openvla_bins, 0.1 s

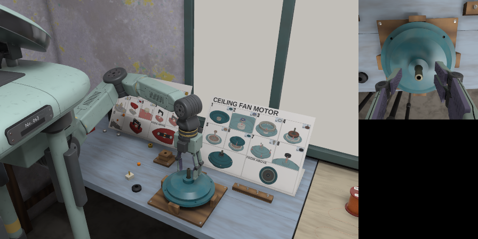R 32 177 1078, 2 88 47, 84 24 -49, 59. Base. Camera 1569, -2 -88 -47

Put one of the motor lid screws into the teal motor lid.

134 119 124 130 129 127 41 128 128 128
